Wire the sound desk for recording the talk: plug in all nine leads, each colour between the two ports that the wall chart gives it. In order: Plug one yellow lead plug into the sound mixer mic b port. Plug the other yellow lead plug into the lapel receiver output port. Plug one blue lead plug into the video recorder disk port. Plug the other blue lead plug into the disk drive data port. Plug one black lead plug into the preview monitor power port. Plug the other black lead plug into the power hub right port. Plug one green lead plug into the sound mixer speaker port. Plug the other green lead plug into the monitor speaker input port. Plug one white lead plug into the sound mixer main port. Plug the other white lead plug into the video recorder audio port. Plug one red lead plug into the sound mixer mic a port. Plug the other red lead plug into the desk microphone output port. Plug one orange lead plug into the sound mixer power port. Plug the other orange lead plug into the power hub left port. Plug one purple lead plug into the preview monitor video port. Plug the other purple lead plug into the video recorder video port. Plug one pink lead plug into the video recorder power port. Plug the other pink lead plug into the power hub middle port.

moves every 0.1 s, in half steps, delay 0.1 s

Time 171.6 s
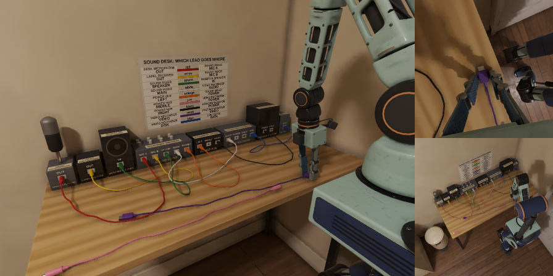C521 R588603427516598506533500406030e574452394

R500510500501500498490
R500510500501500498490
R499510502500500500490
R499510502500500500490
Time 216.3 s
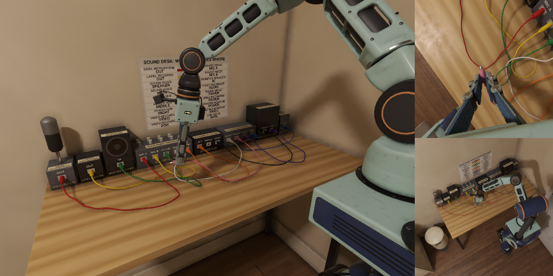C521 R479575409482598498492500600012e566461403

R530500570500538500500
R530500570502536501500
R530502572502536501500
R530506572501538498500
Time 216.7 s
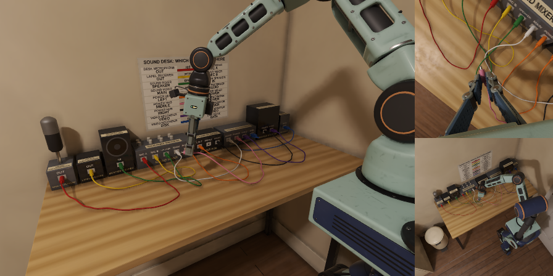C521 R486575425483598503521500598012e570460403

R532510573501538498500
R531514575500538500500
R531518575500538500500
R532522577500538500500
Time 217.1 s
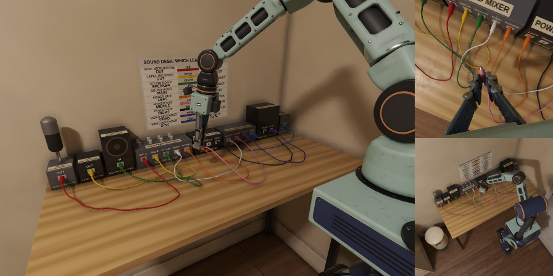C521 R493578441485599508548501588012e570462405

R534524578502536501500e504522522
R534526578503536499500
R534526578503538499500
R529528574502536501500
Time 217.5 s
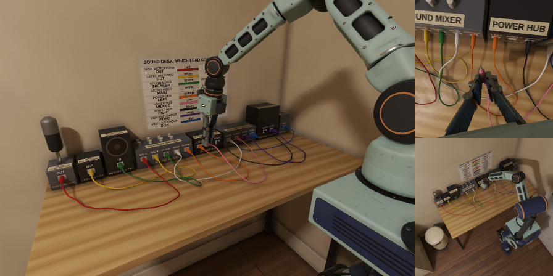C521 R500583458488599512571500571012e570467410

R522532563502534501500
R516536551500530500500
R503538539500522500500
R497534530502516501500
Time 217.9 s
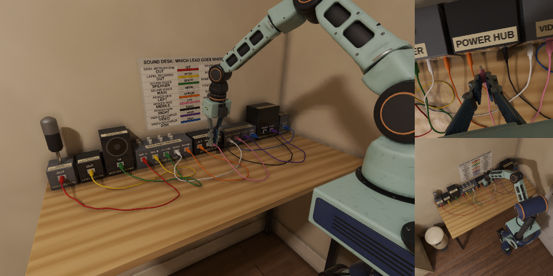C521 R505590471491599514586500551012e567474415

R495522522502510501500
R496508513
hold
hold
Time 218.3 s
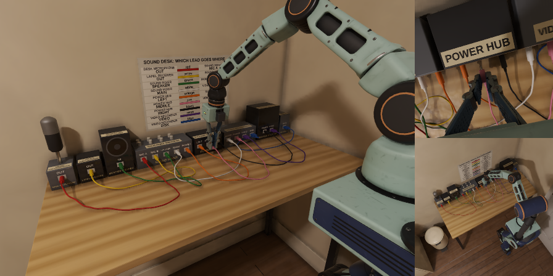C521 R504595475492599515589500546012e565478417

hold
R501502511
R500504519
R498502520
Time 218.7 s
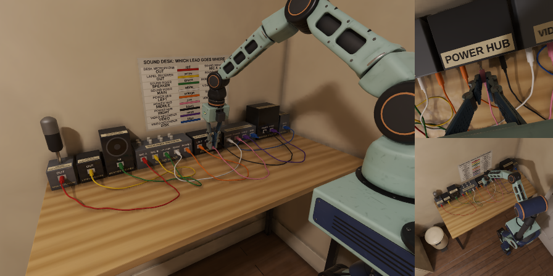C521 R504595477492598515589500546012e565479418

R493500515
R491500516
R490500518
R489500522
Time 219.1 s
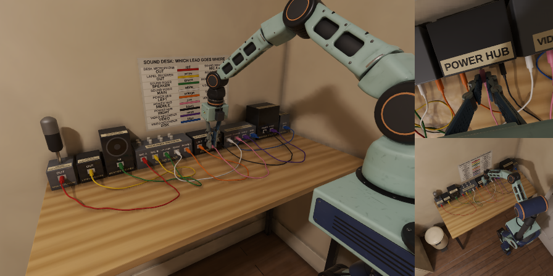C521 R503595479492599514589500546012e564481419

R486500525
R489500522
R491500516
R496502507
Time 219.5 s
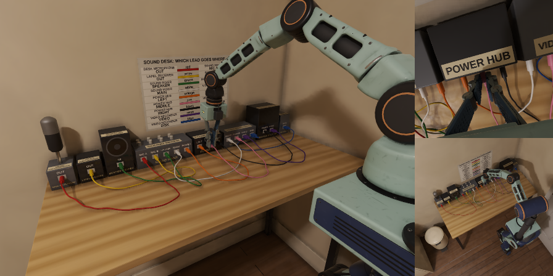C521 R503595481493599513589500546012e563483419

R503502497
R504502495
hold
hold
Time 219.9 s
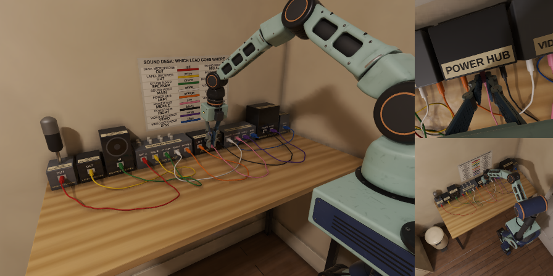C521 R503595480491598516589501546012e564481419

R501502498498500499510
R501498498
R504480495
R506456487501500498538
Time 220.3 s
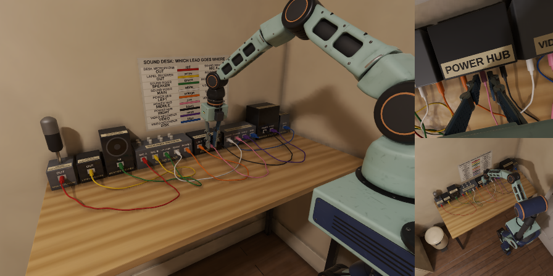C521 R503594480492599515589501546022e565480418

R512430476e525450474
R516412467500500500500
R523404461
R522404457
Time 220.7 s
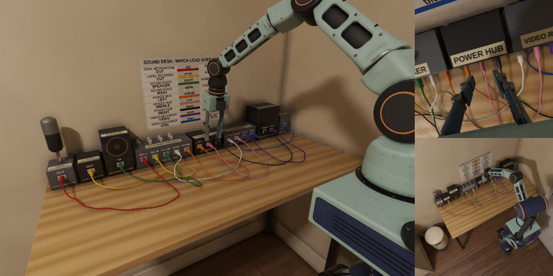C521 R506578475492598516589500546059e571467410

R522406457
R521412460
R518430468
R512452476
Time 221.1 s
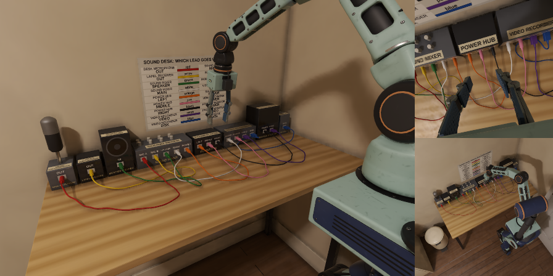C521 R511558466491598516589500546060e577455399

R505476489
hold
hold
hold
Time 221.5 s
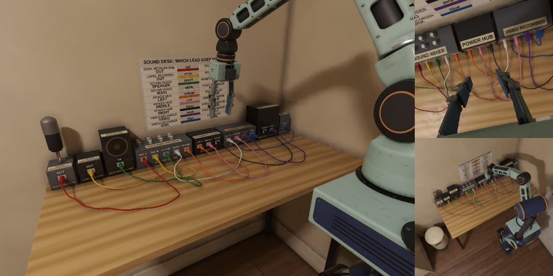C521 R512554463492598515589500546060e578453397

hold
hold
hold
hold
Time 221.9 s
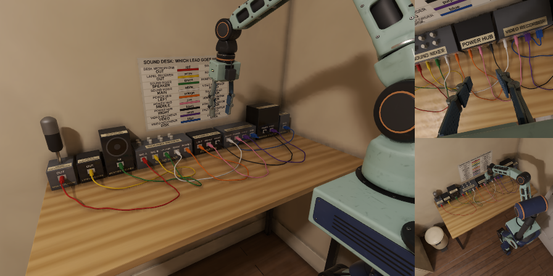C521 R512554463492599515589500546060e578454397

hold
hold
hold
hold
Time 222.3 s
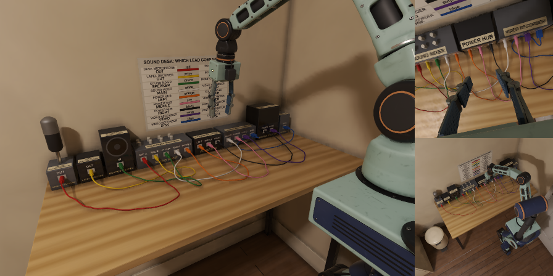C521 R512554463492599515589500546060e578454397

done
